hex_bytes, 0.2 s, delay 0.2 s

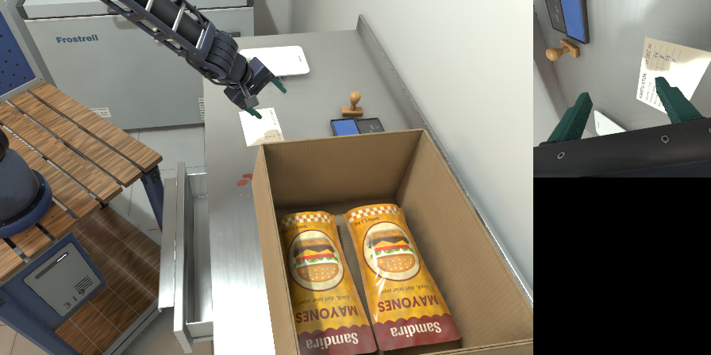R 9 617 785, 52 80 32, -69 60 -40, 80. Camera 1635, 0 76 65, 100 0 0

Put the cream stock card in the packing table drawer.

7498548368D68E48E045D
